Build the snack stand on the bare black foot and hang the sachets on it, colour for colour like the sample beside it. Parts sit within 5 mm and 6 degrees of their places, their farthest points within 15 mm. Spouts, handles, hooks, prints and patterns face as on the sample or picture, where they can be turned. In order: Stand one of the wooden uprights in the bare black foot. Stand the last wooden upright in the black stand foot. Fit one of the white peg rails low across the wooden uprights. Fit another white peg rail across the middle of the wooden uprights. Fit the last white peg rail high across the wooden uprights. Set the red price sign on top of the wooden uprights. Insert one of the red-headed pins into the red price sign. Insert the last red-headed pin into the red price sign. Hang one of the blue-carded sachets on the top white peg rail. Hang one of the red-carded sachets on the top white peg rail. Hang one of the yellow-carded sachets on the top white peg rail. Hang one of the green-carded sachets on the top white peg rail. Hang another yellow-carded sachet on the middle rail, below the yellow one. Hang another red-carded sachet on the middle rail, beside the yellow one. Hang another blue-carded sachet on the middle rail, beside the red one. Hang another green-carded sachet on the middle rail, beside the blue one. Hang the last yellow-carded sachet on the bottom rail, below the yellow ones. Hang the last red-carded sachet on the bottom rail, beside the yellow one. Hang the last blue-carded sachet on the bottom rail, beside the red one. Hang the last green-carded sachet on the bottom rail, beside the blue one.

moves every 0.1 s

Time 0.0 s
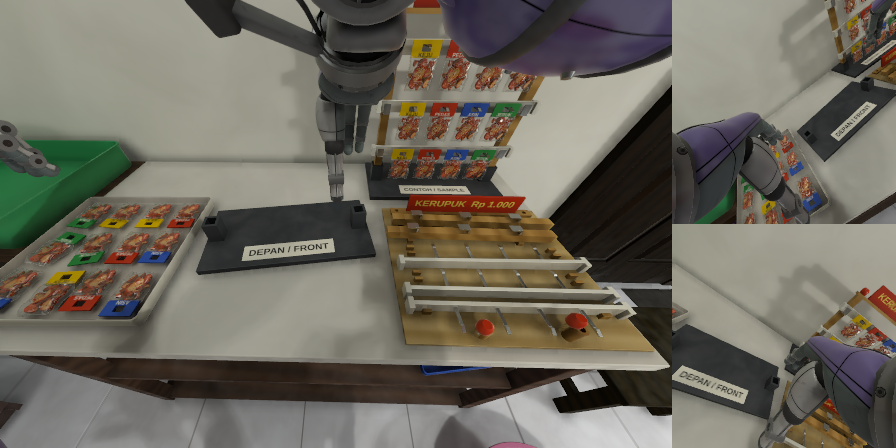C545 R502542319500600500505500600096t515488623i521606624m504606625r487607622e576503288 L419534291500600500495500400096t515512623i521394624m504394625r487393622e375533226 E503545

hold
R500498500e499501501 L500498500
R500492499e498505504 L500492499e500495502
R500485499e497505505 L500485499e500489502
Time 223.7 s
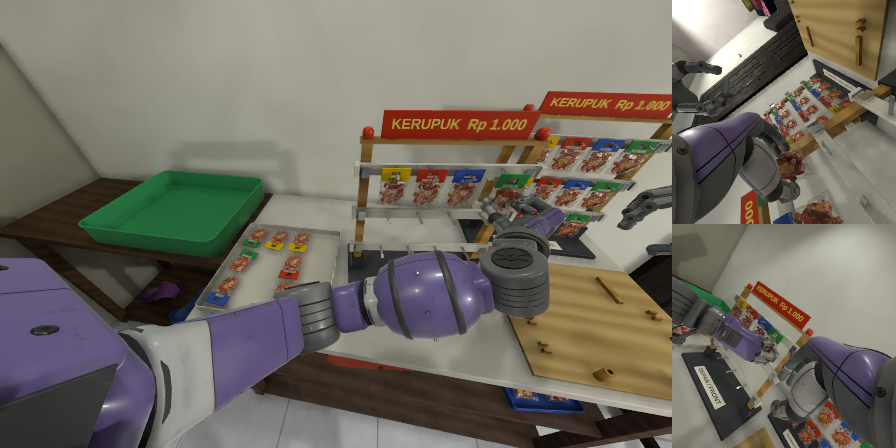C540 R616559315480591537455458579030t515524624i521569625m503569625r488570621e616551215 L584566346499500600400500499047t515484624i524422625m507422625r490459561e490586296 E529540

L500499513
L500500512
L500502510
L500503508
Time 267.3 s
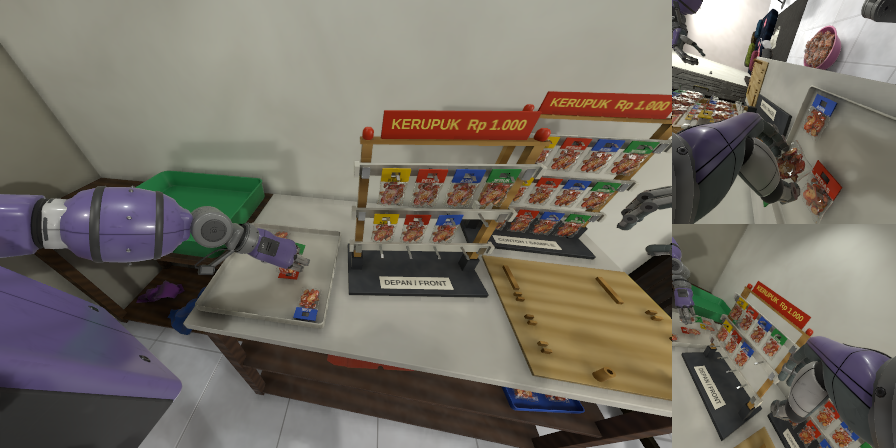C540 R616560315480591537455458579030t515524624i521569625m503569625r488570621e616551215 L471615348509582556404493526048t515485624i523422625m506422625r490459561e391539291 E529540

L532494488509499497500
L534495487510499497500
L537494486511498498500
L540493487512498497500
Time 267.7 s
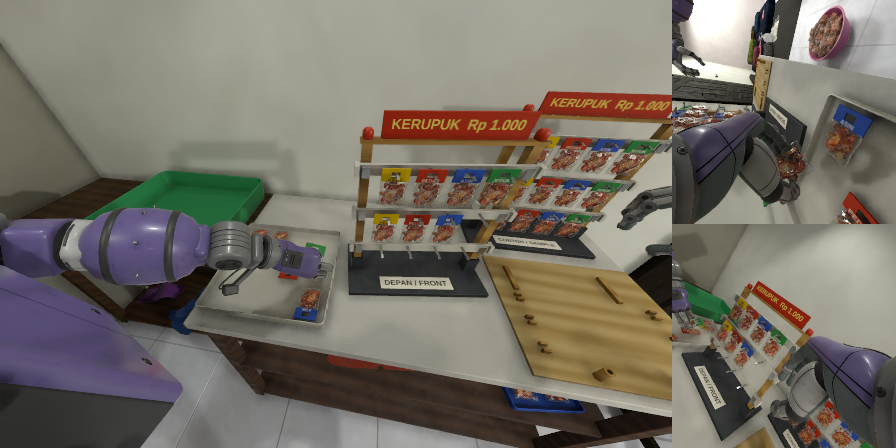C540 R616559315480591537455458579030t515524624i521569625m503569625r488570621e616551215 L487612342511573568403493523048t515485624i523422625m506422625r490459561e393550291 E529540

L545492486514498497500
L550492484515497497500e531567496
L552490485516497497500e541567494
L553490487516497497500e548562492
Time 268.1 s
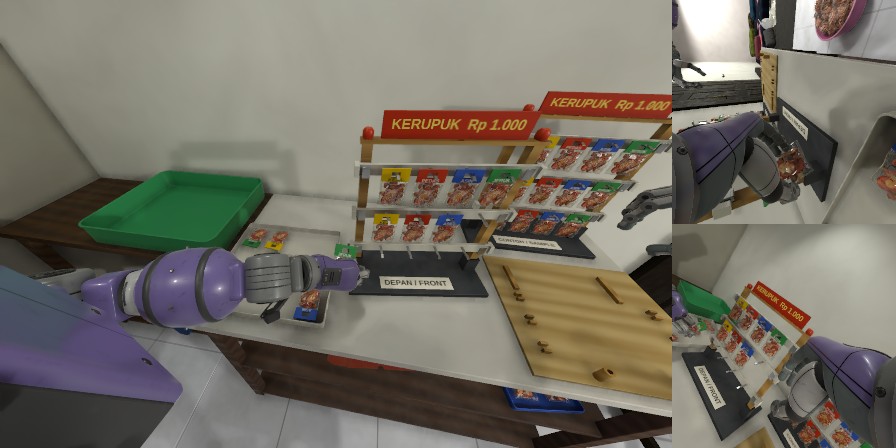C540 R616559315480591537455458579030t515524624i521569625m503569625r488570621e616551215 L507608337510557582402492518048t515485624i523422625m506422625r490459561e406577290 E529540

L553491488516497496500
L553492490516498496500
L554491492517498497500
L555491494517497497500
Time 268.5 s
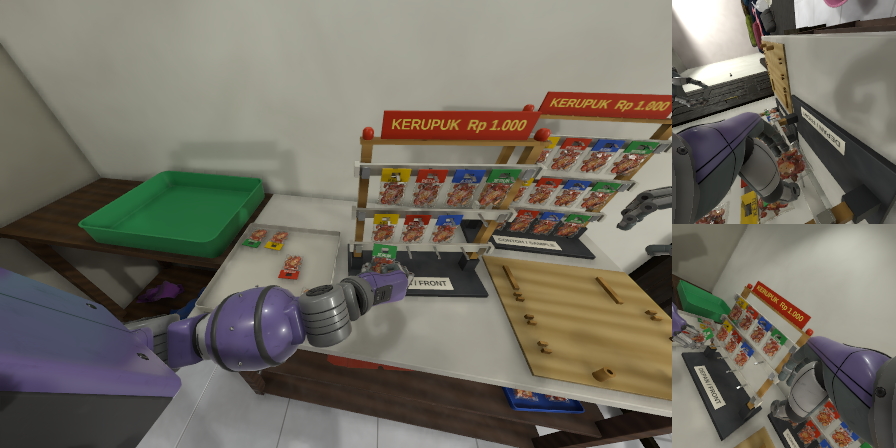C540 R616560315480591537455458579030t515524624i521569625m503569625r488570621e616551215 L530604333509535593401493512048t515485624i523422625m506422625r490459561e430598285 E529540

L556491495516497497500
L555492497516498497500e556516489
L555491499516498497500e554509492
L554492502515498497500e552502497
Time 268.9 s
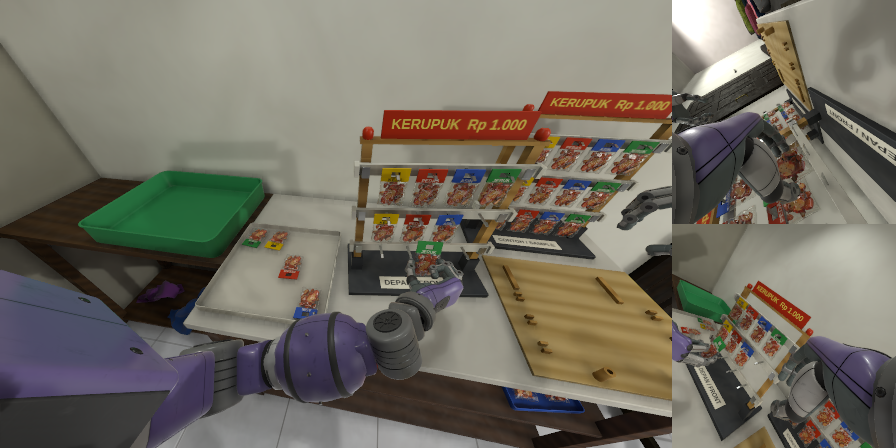C540 R616559315480591537455458579030t515524624i521569625m503569625r488570621e616551215 L554599333505512599400495506048t515485624i523422625m506422625r490459561e455605280 E529540

L555492505515498497500e552496500
L554492508515498497500e552492500
L552492511515499497500e551487501
L544495513512499498500e543483505
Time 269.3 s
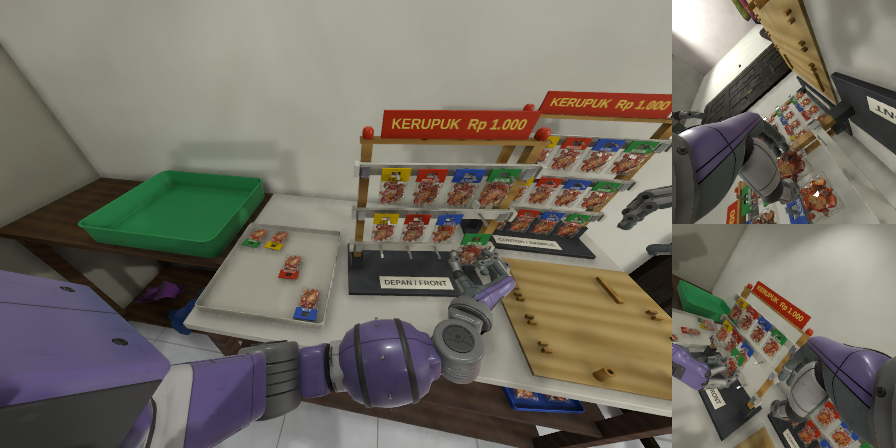C540 R616559315480591537455458579030t515524624i521569625m503569625r488570621e616551215 L576594336501490599400499501048t515485624i523422625m506422625r490459561e478602280 E529540

L526498517507500499500e526484512
L512500518503500499500e512488513
L502502512e502495507
hold
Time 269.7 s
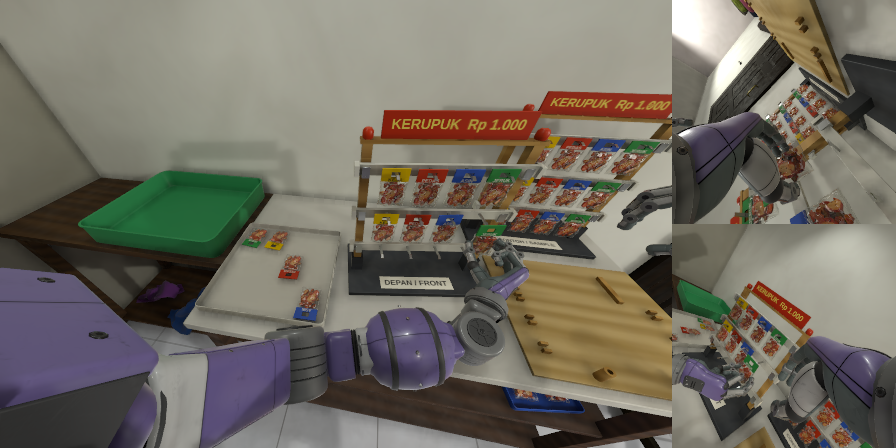C540 R616559315480591537455458579030t515524624i521569625m503569625r488570621e616551215 L584593341500483598400500500048t515485624i523422625m506422625r490459561e486597284 E529540

hold
hold
hold
L500502507500500501500
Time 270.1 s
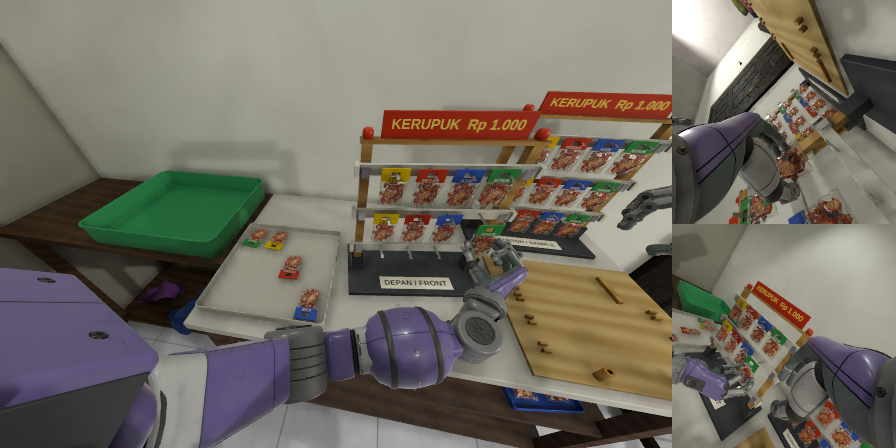C540 R616559315480591537455458579030t515524624i521569625m503569625r488570621e616551215 L584593342500483599400500500048t515485624i523422625m506422625r490459561e486597284 E529540

L500502513
L500501515
L500500513
L500499512
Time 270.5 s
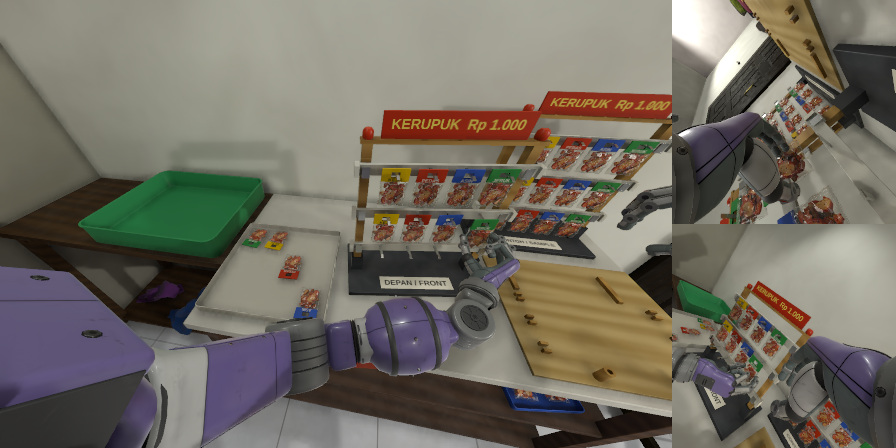C540 R616559315480591537455458579030t515524624i521569625m503569625r488570621e616551215 L584593348500483599400499500048t515485624i523422625m506422625r490459561e486596286 E529540

L501499511
L501502510
L500502508
L500501505
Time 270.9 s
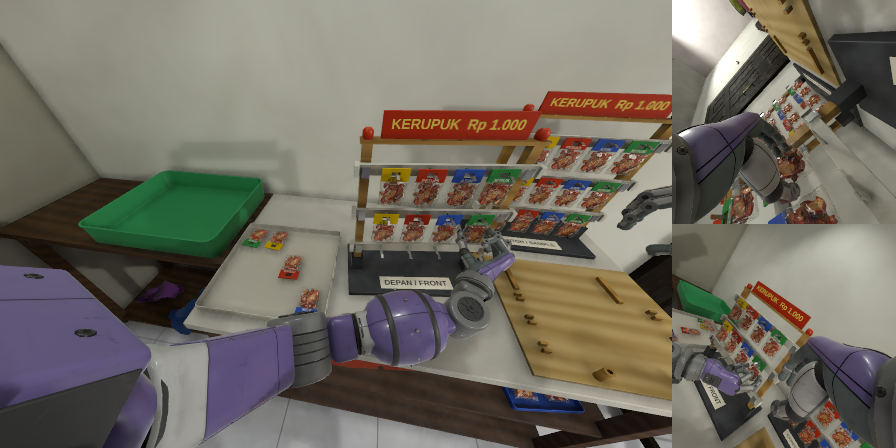C540 R616559315480591537455458579030t515524624i521569625m503569625r488570621e616551215 L584594352500483599400499500048t515485624i523422625m506422625r490459561e487594288 E529540

hold
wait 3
L500501500
L501502500t500497500i500502500
Lt500499500i500501500m500501500
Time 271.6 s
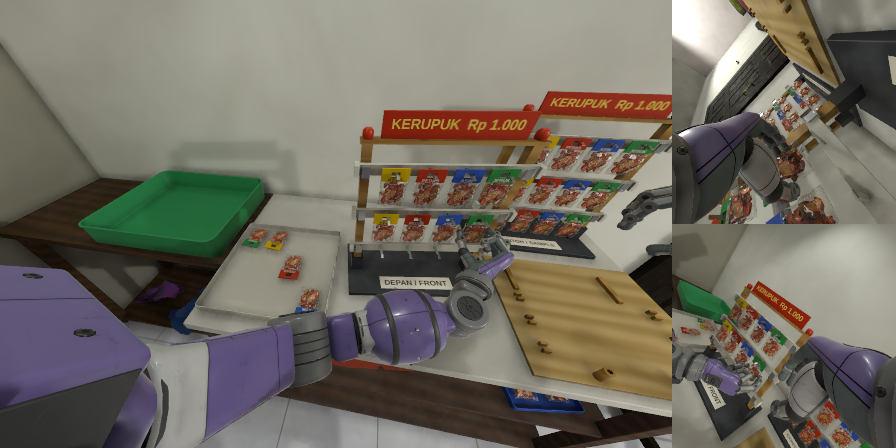C540 R616559315480591537455458579030t515524624i521569625m503569625r488570621e616551215 L584594352500483599400500500048t515485624i523422625m506422625r490459561e487594288 E529540

Lt500501500i500499500m500499500
Lt500501500i500498500m500498500
Lt500502500i500497500m500497500
Lt500503500i500497500m500497500
Lm500497500
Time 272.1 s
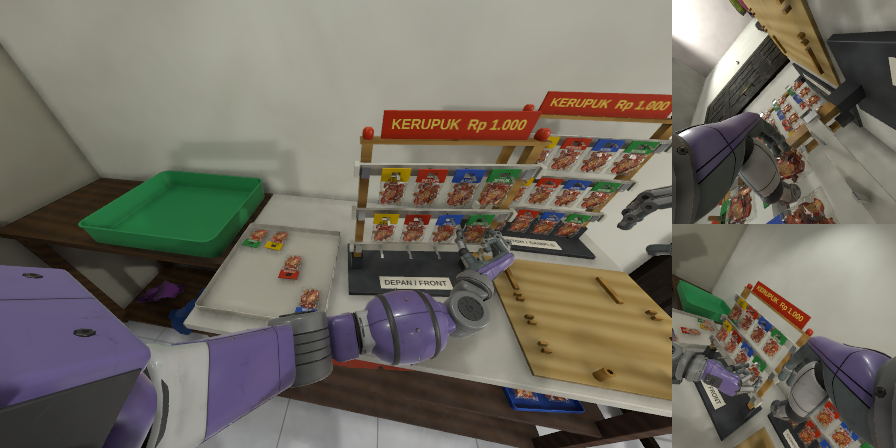C540 R616559315480591537455458579030t515524624i521569625m503569625r488570621e616551215 L584594352500483599400499500053t515487624i523419626m506419625r490459561e487594288 E529540

Li500498500r500501502
L500500498r500501504
L499499489
L498498477r500500503
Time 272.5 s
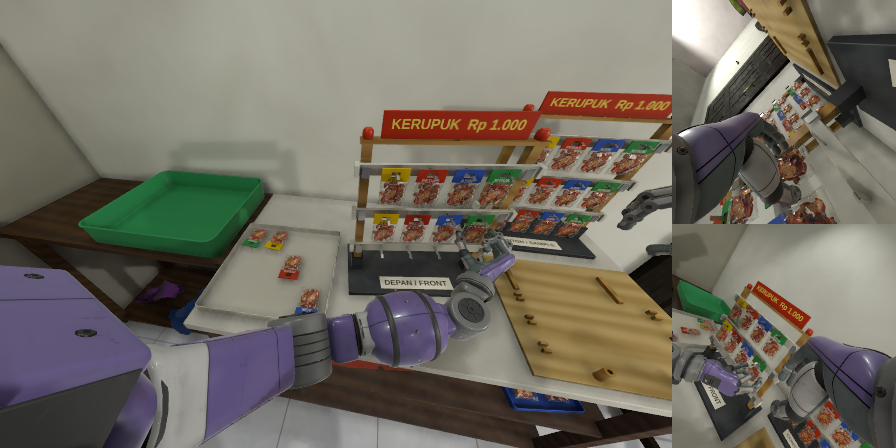C540 R616559315480591537455458579030t515524624i521569625m503569625r488570621e616551215 L584594350500483599400499500056t515489624i523418626m506418625r490460564e487595287 E529540

L493497466499498497500
L485499461499496492500
L470504472498491484500r500500501
L455509490497487477500e481514485
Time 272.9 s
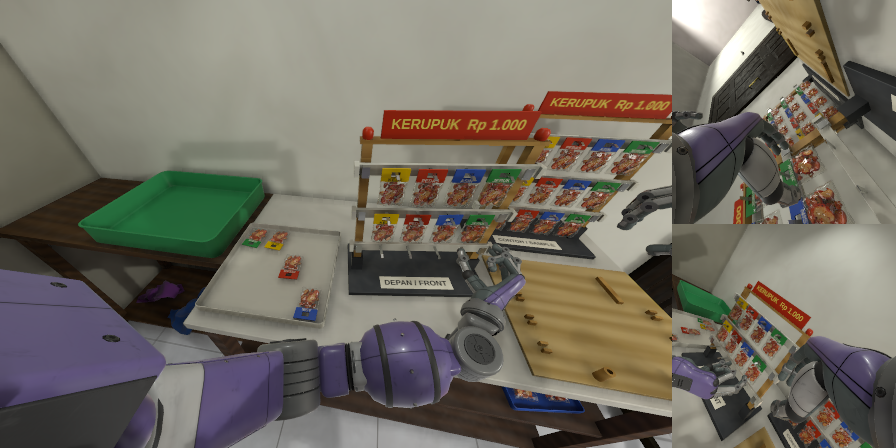C540 R616559315479591537455458579030t515524624i521569625m503569625r488570621e616551215 L577594336492486599401511494056t515489624i523417626m506417625r490460566e482601279 E529540

L448511500496485473500
L446511501496484472500
L446510501496483472500
L446510501496483472500
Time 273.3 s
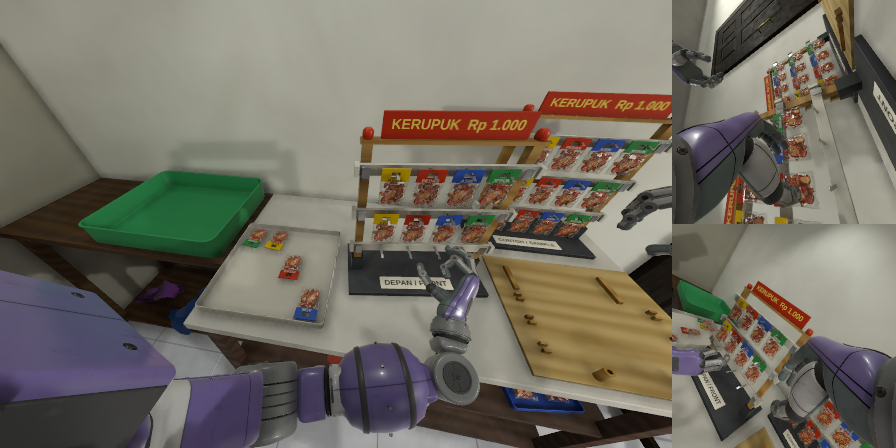C540 R616560315479591537455458579030t515524624i521569625m503569625r488570621e616551215 L554599336468500595416547472056t515489624i523417626m506417625r490460566e474606273 E529540

L446510502496483472500
L445510503496483472500
L445510506496483472500
L446509509496484472500e485504493
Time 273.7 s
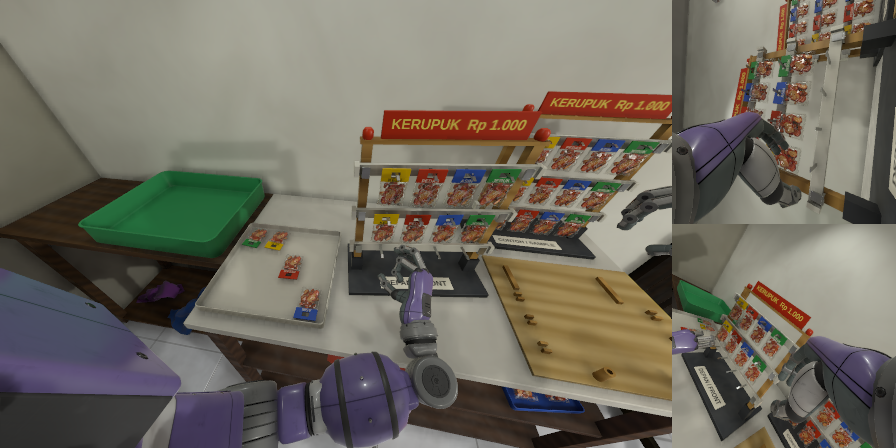C540 R616560315479591537455458579030t515524624i521569625m503569625r488570621e616551215 L530605336451523584451573452056t515489624i523417626m506417625r490460566e468609266 E529540

L446509512496484472500e485503495
L445509515496483472500e486503495
L446509519496483472500e487502496
L448508522496484472500e489501499
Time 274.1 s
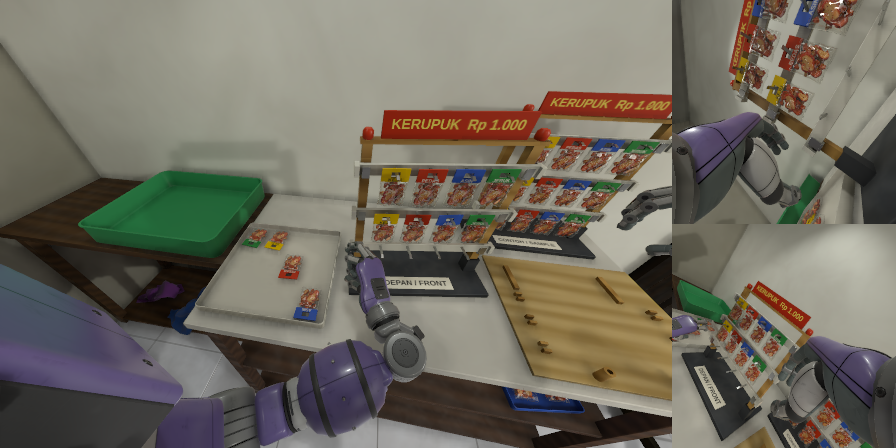C540 R616559315479591537455458579030t515524624i521569625m503569625r488570621e616551215 L507609341448549570496581441056t515489624i523417626m506417625r490460566e461610264 E529540

L449508525495484472500e490500500
L449508526495484473500e491500502
L449508528496484473500e492500504
L449509529496484473500e488497512
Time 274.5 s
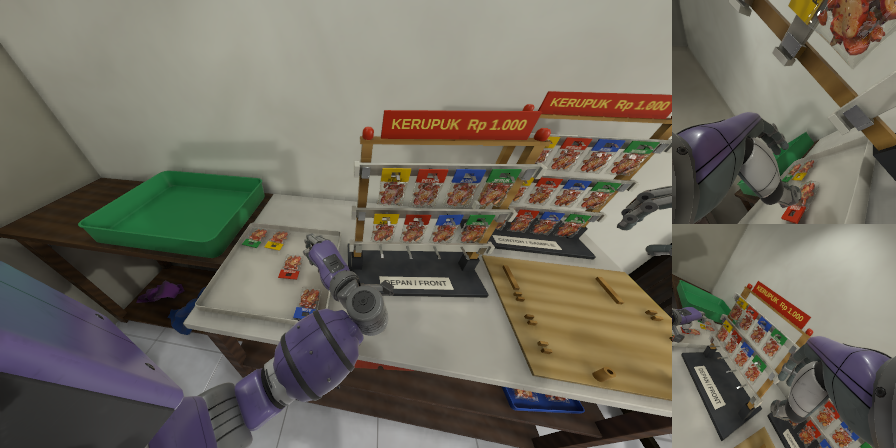C540 R616559315479591537455458579030t515524624i521569625m503569625r488570621e616551215 L485614351458573555542569440056t515489624i523417626m506417625r490460566e456611264 E529540

L450508531496484472500e485495519
L452508532496484473500e490494519
L452508534495484472500e497494519
L454507537495484472500
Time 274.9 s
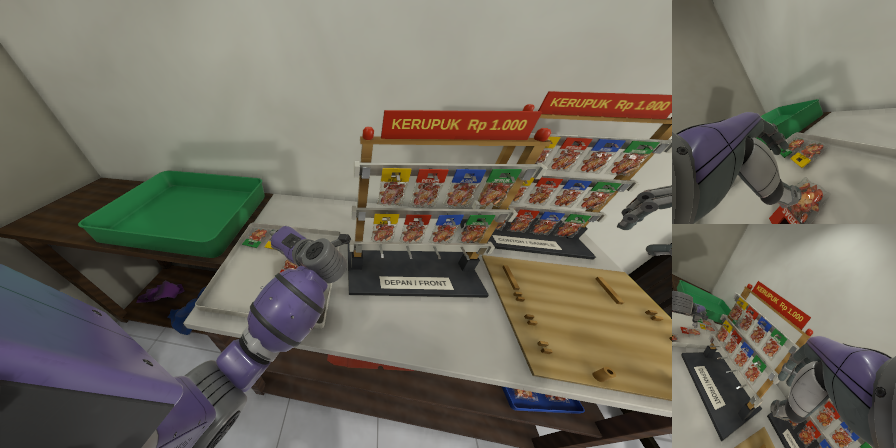C540 R616559315480591537455458579030t515524624i521569625m503569625r488570621e616551215 L465619364481589542578540452056t515489624i523417626m506417625r490460566e452608272 E529540

L458507538496485473500
L463507537496486475500
L472505529497489481500
L481503521498492487500
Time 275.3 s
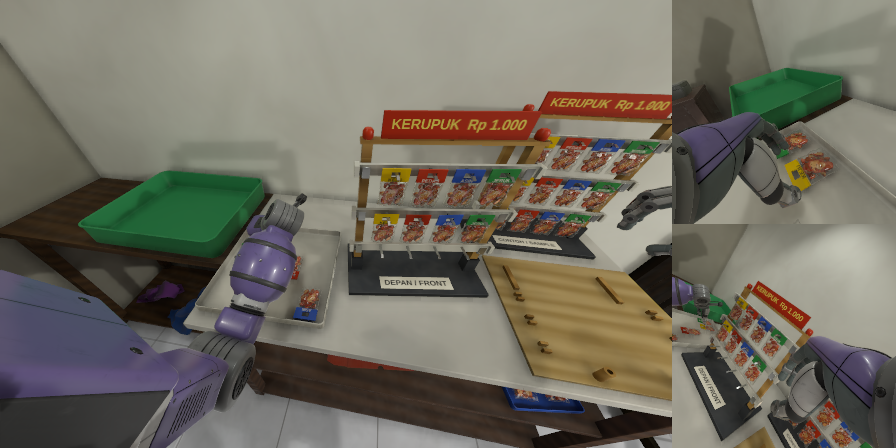C540 R616559315480591537455458579030t515524624i521569625m503569625r488570621e616551215 L450622379506593536595505468056t515489624i523417626m506417625r490460566e454604283 E529540

L491502510499496493500
hold
hold
hold
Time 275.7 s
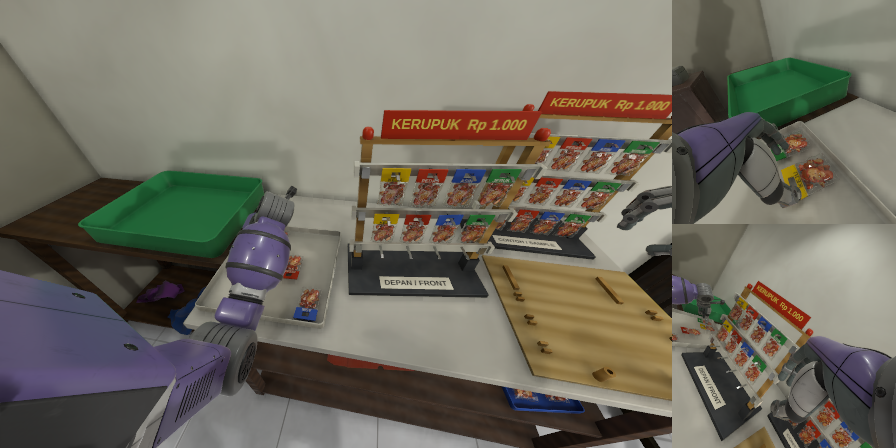C540 R616559315480591537455458579030t515524624i521569625m503569625r488570621e616551215 L447622381511593535596499472056t515489624i523417626m506417625r490460566e454602286 E529540

L502504506
L504508513500499501500
L506513521500497501500
L507516524501497501500
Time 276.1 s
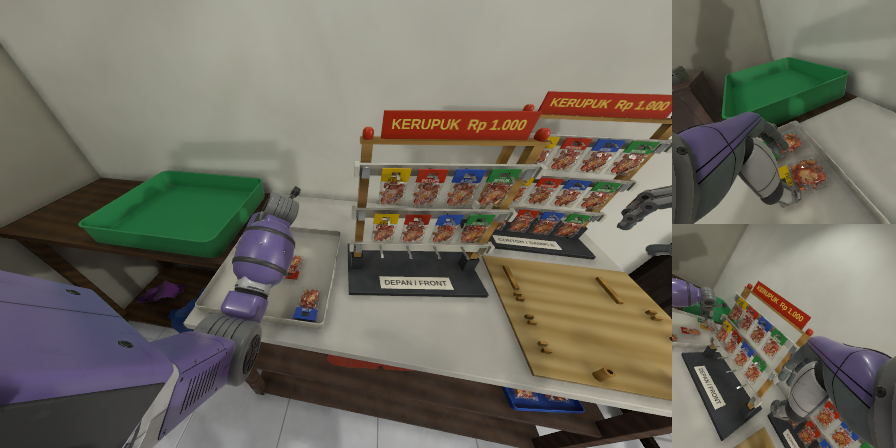C540 R616559315480591537455458579030t515524624i521569625m503569625r488570621e616551215 L449625386510593535597500474056t515489624i523417626m506417625r490460566e456600290 E529540

L506519519501498501500
L503519511
L501516504500499500500
L501512501
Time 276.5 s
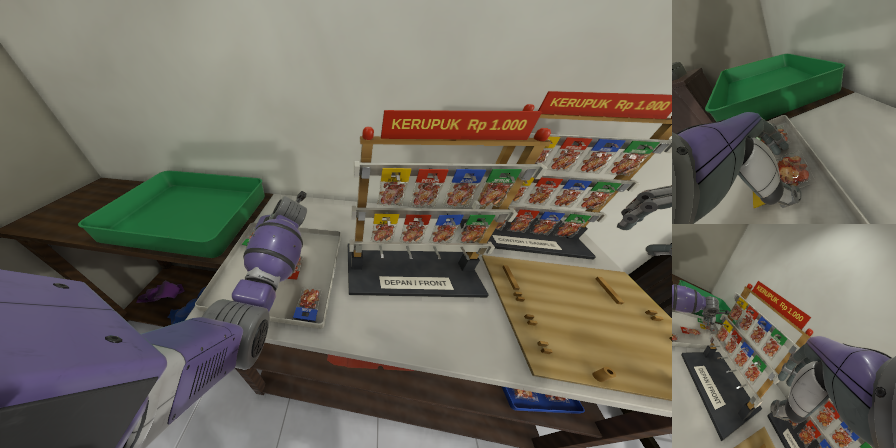C540 R616559315480591537455458579030t515524624i521569625m503569625r488570621e616551215 L450633392508593536597501476056t515489624i523417626m506417625r490460566e459597294 E529540

L501506500
L500502500
hold
Lt500497500i500502500m500503500
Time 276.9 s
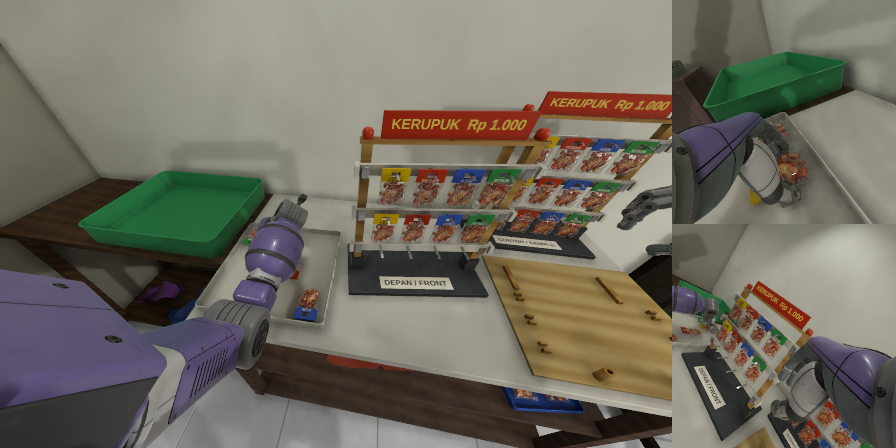C540 R616559315480591537455458579030t515524624i521569625m503569625r488570621e616551215 L450635392508593536597501476056t515489624i523417626m506418625r490460566e459597294 E529540

Lt500495500i500505500m500505500
Lt500495500m500505500
Lt500496500i500505500m500504500
Li500501500m500501500r500500499
Lt500496500r500500497
